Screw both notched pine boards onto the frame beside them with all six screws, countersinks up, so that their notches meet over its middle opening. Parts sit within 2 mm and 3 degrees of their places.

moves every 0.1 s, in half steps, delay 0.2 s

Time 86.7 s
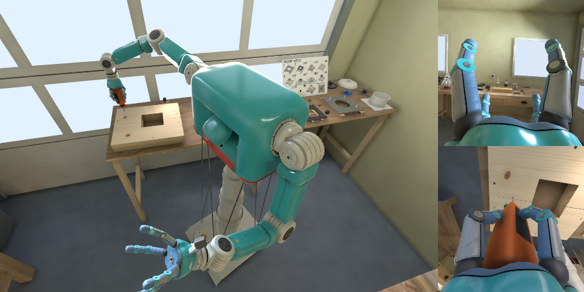C545 R359669517499600499592500460034t500476622i525500621m500525621r477500621e429592527 L461622285419448472516435574126t500573623i573500623m500427623r427500623e560682335

B491500489
B481500477
R510494507 L508494507 B471500464
R512492508499500502500 B462500452
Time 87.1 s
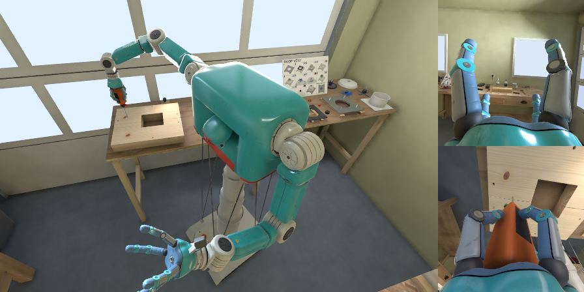C545 R361669519500600499592500460034t500476622i525500621m500525621r477500621e431592529 L460623286419448473517435574126t500573623i573500623m500427623r427500623e560682336

R506494506 L505494504 B455500440
L499498502 B448500430
B442500418
R508494502 B439500412
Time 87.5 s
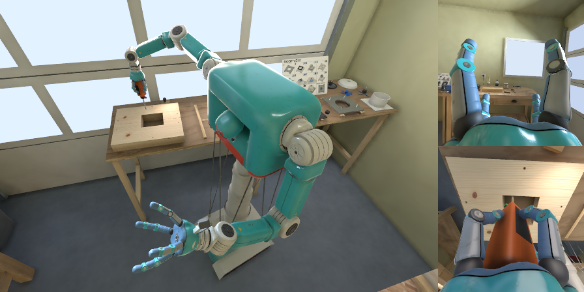C545 R388669545499600499587501450034t500476622i525500621m500525621r477500621e458592546 L462622302417448482525435572126t500573623i573500623m500427623r427500623e565682340

L503498499 B436500403
B435500397
R500496500 L500498500 B436500397
B439499399
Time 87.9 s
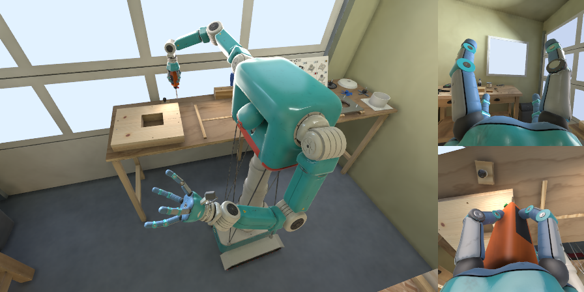C545 R438669580499600499576500435034t500476622i525500621m500525621r477500621e507592568 L465622328415448498538435566126t500573623i573500623m500427623r427500623e573682346

B444498404
B449498409
B456499417
B464498429
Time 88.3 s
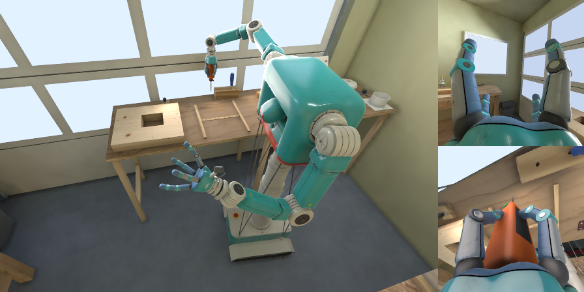C545 R497669608498600499561500421034t500476622i525500621m500525621r477500621e562592582 L471622356416448515551435557126t500573623i573500623m500427623r427500623e581682351

R494496498 L497500497 B473497442
B483497457
R494496498 L497500497
R495496496 L497500495
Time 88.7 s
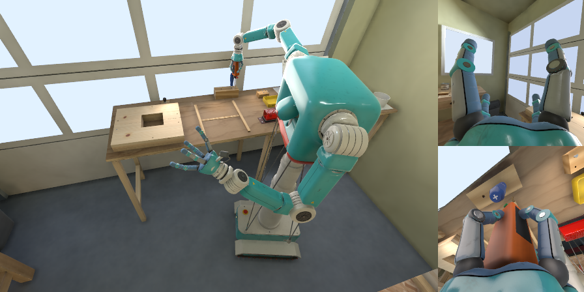C545 R539669620498600500548501413034t500476622i525500621m500525621r477500621e599592585 L476622375419448527558435549126t500573623i573500623m500427623r427500623e584682354

R491496495 L497500495
hold
hold
hold
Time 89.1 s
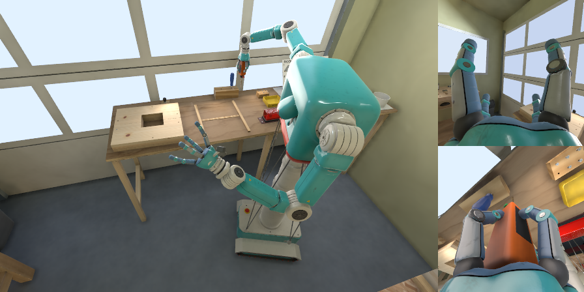C545 R548669623498600500544500410034t500476622i525500621m500525621r477500621e607592585 L474623381420448531560435546126t500573623i573500623m500427623r427500623e582682355

hold
hold
R502496501
hold
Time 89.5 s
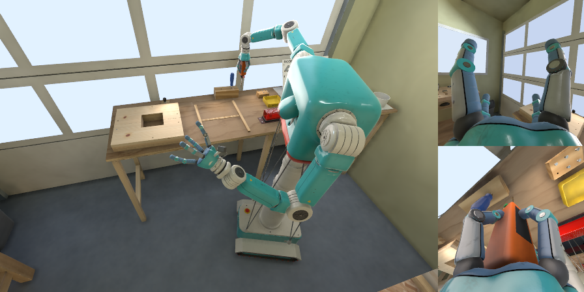C545 R549669623498600500544500410034t500476622i525500621m500525621r477500621e608592585 L475622381420448531561435546126t500573623i573500623m500427623r427500623e582682355

R506494500 B500500500
R524494503500506500500
R547494510500510500500
R572494518502516501500
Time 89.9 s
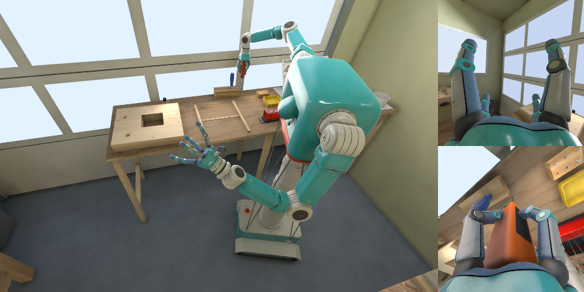C545 R549669623498600500544500410034t500476622i525500621m500525621r477500621e608592585 L475622381420448531561435546126t500573623i573500623m500427623r427500623e582682355

R587496523500520500500
R595496525500522500500
R597498526500522500500
R593500525500520500500
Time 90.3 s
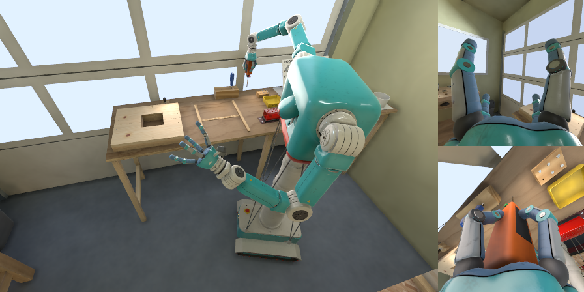C545 R563669627498600500534501406034t500476622i525500621m500525621r477500621e613584583 L475622381421448531561435546126t500573623i573500623m500427623r427500623e582682355

R581508521501518498500
R556520515501514498500
R531528508500508500500
R514528502
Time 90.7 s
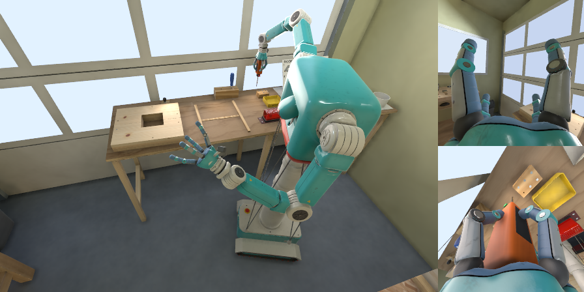C545 R583670632498600500519501402034t500476622i525500621m500525621r477500621e616577581 L475622381421448531561435546126t500573623i573500623m500427623r427500623e582682355

R504520499
hold
R501498498
Rt500530480i458500467m501458468r540500469
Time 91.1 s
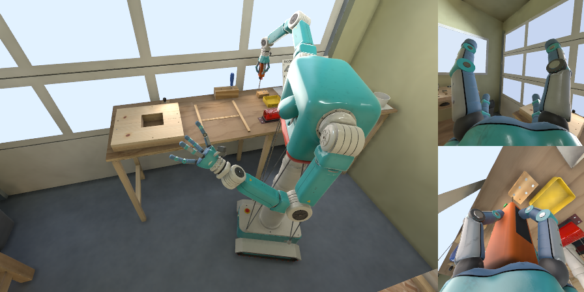C545 R587677633498600500515500401034t500476622i525500621m500525621r477500621e616580582 L475622381420448531561435546126t500573623i573500623m500427623r427500623e582682355

hold
hold
hold
R500496500
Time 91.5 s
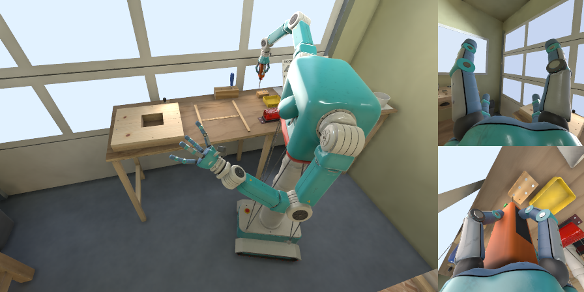C545 R587677633499600500515500401034t500476622i525500621m500525621r477500621e616580582 L475622381420448531561435546126t500573623i573500623m500427623r427500623e582682355

hold
hold
hold
R504500499
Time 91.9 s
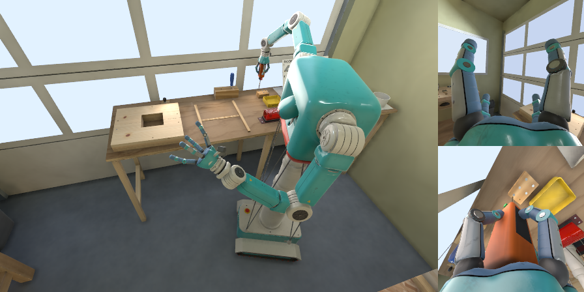C545 R586677633499600500515500401034t500476622i525500621m500525621r477500621e616580582 L475622381420448531561435546126t500573623i573500623m500427623r427500623e582682355

R508506500
R506508500
R503508499
R503506499
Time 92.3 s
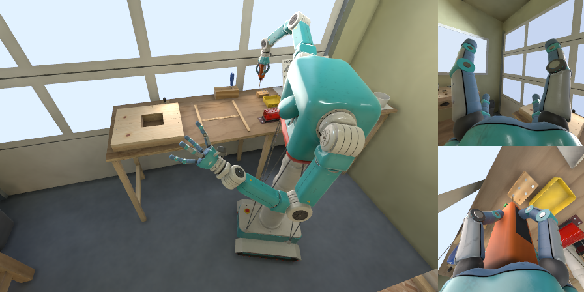C545 R587678633499600500515500401034t500476622i525500621m500525621r477500621e616581582 L475622381420448531561435546126t500573623i573500623m500427623r427500623e582682355

R502506501
hold
R501506498
hold
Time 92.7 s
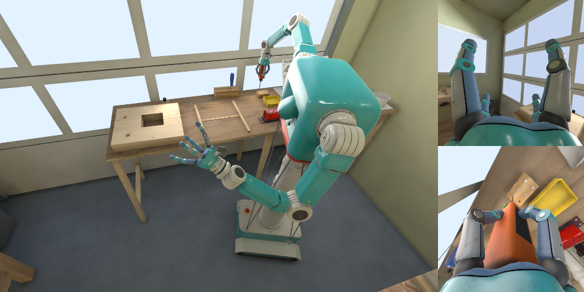C545 R587680633498600501515501401034t500476622i525500621m500525621r477500621e616582582 L475622381420448531561435546126t500573623i573500623m500427623r427500623e582682355

hold
hold
hold
hold
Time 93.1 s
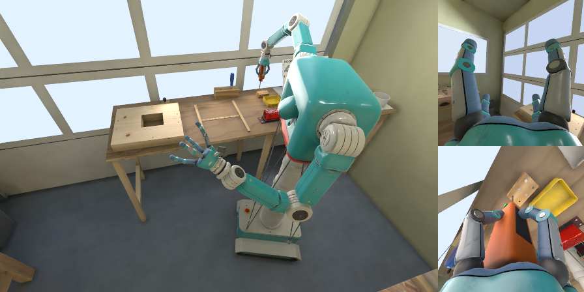C545 R587680633499600501515501401034t500476622i525500621m500525621r477500621e616582583 L475622381420448531561435546126t500573623i573500623m500427623r427500623e582682355

R503496499
R501486498
R500468500
R500452500
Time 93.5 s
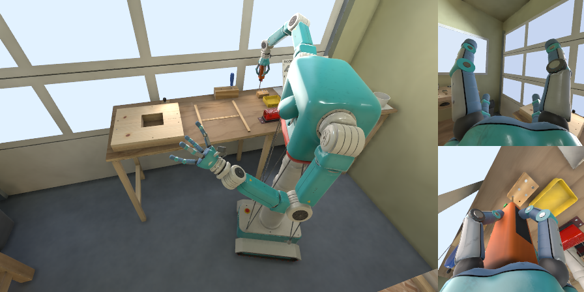C545 R588680633499600500515501401034t500476622i525500621m500525621r477500621e616582583 L475622381420448531561435546126t500573623i573500623m500427623r427500623e582682355

R500438500
R501432498
R500430500
R501436498
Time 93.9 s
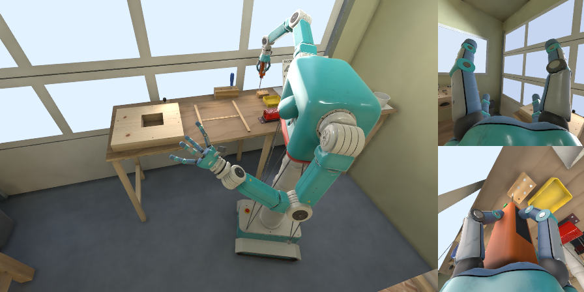C545 R588672633499600500515501401034t500476622i525500621m500525621r477500621e616577580 L475622381420448531561435546126t500573623i573500623m500427623r427500623e582682355

R501458498
hold
hold
hold
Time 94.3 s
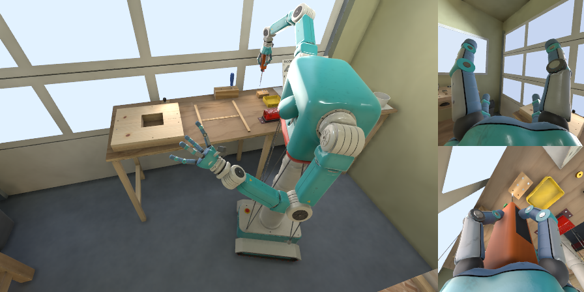C545 R587660633498600501515501401034t500476622i525500621m500525621r477500621e617570577 L475622381421448531561435546126t500573623i573500623m500427623r427500623e582682355

hold
hold
R484494485502496501500
R462494467502490501500
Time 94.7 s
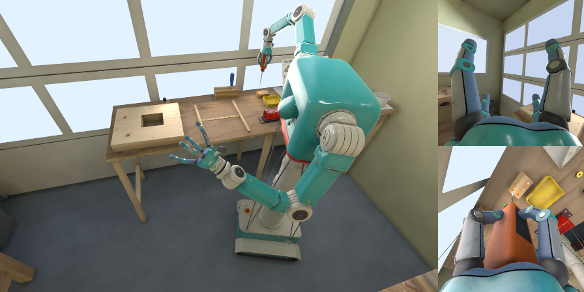C545 R587660633498600500515501401034t500476622i525500621m500525621r477500621e617570577 L475622381420448531561435546126t500573623i573500623m500427623r427500623e582682355

R444494451500484500500
R436496444500482500500
R441496448500484500500
R456494461500488500500
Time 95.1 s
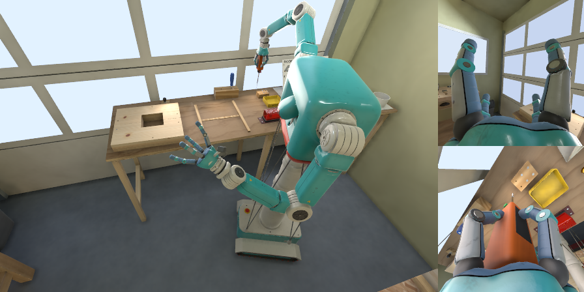C545 R578660625498600501524501403034t500476622i525500621m500525621r477500621e617568576 L475622381420448531561435546126t500573623i573500623m500427623r427500623e582682355

R477494478
R492496491499498502500
hold
hold
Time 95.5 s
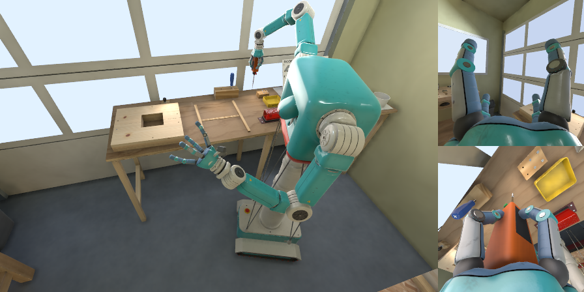C545 R570660619498600501531501405034t500476622i525500621m500525621r477500621e616567576 L475622381420448531561435546126t500573623i573500623m500427623r427500623e582682355

Rt500530481i458500466m501458467r540500470
B505500506
B514500515
B524501529
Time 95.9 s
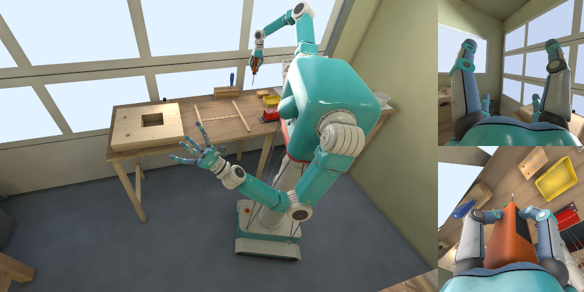C545 R570660619498600501531502405034t500476622i525500621m500525621r477500621e616567576 L475622381421448531561435546126t500573623i573500623m500427623r427500623e582682355

R488498498 L490502497 B533501542
B542501552
R498496499 L501498498 B549502563
B556504570
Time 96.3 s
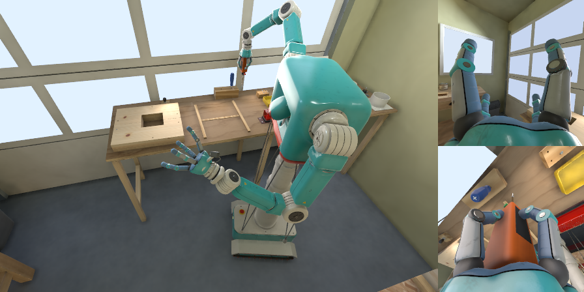C545 R544660615497600501538502407034t500476622i525500621m500525621r477500621e598567576 L467622371418448525557435550126t500573623i573500623m500427623r427500623e577682353

R495494496501498498500 B561505575
L497500495 B566506579
B568506581
B569508578
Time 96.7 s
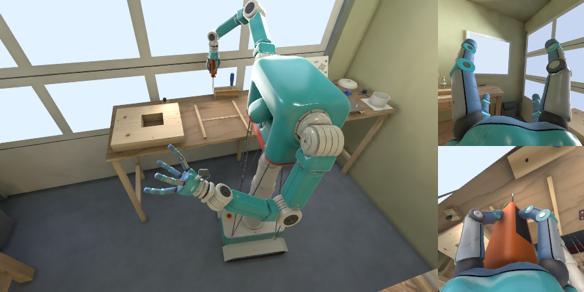C545 R486660600498600500556501417034t500476622i525500621m500525621r477500621e549567573 L458622345415448509546435560126t500573623i573500623m500427623r427500623e569682349

B567509571
B565510563
B561511550
B554512538
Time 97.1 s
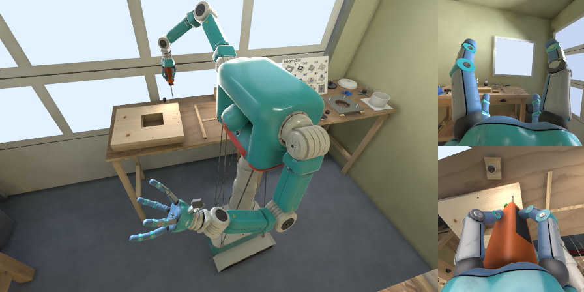C545 R416660565498600500576501435034t500476622i525500621m500525621r477500621e485567555 L457622312416448486529435570126t500573623i573500623m500427623r427500623e563682345

R505496504 L503496503 B547513529
R507494504499502502500 L504496501 B540514520
L504496501 B532515511
R505494504 L501496503 B522516501
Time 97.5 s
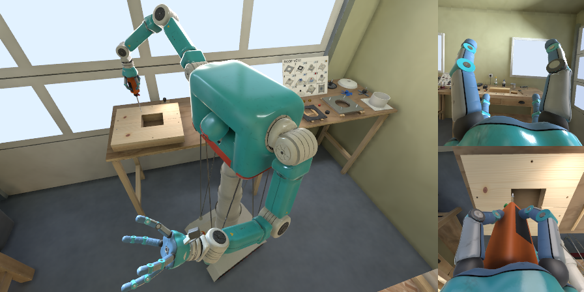C545 R374660531498600499586501449034t500476622i525500621m500525621r477500621e440567531 L458622289419448472516435574126t500573623i573500623m500427623r427500623e557682340

B513516490
hold
hold
hold
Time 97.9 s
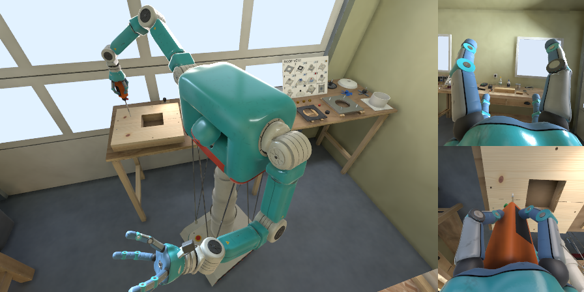C545 R365660523498600500587501450034t500476622i525500621m500525621r477500622e427567522 L454623283420448470514435575126t500573623i573500623m500427623r427500623e553682336

hold
hold
R502496501
hold
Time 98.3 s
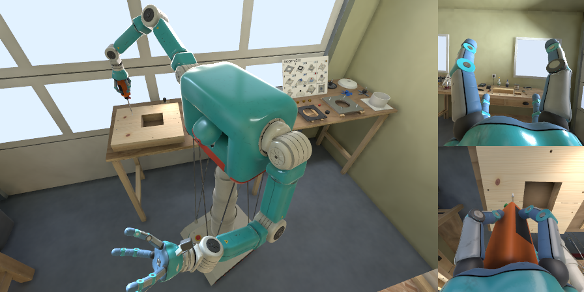C545 R366660525498600499586502450034t500476622i525500621m500525621r477500622e429567523 L454623284420448470515435574126t500573623i573500623m500427623r427500623e551682335

L502498501
hold
B500500500
R488494498500498500500
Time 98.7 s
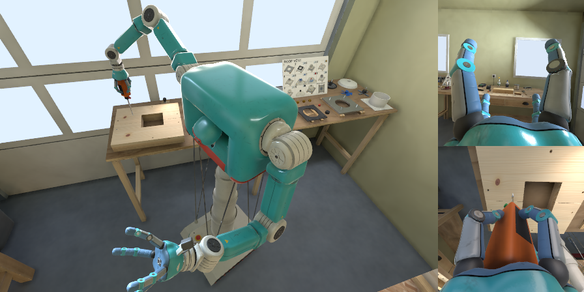C545 R367660525498600499586502450034t500476622i525500621m500525621r477500622e429567523 L454622284420448470515435575126t500573623i573500623m500427623r427500623e551682336

R468494494500494500500
R437496487500490500500
R411498477500488500500
R413500477500488500500
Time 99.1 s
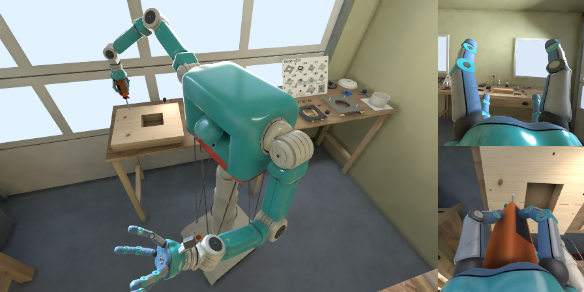C545 R362660524498600499588501452034t500476622i525500621m500525621r477500622e428570525 L455622285420448471515435575126t500573623i573500623m500427623r427500623e552682336

R430504483500490500500
R454510486499492502500 L506494502
R478514491
R492510498 L503498499
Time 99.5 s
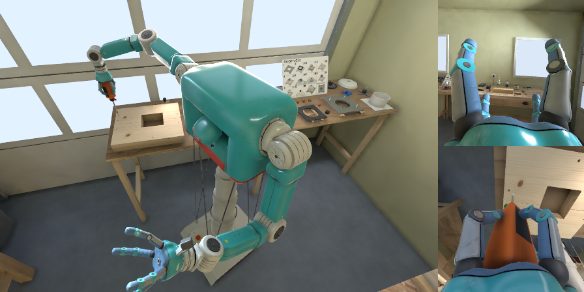C545 R345661519499600498591501460034t500476622i525500621m500525621r477500622e418593526 L454622284420448471515435575126t500573623i573500623m500427623r427500623e551682336

R500502500
hold
hold
hold
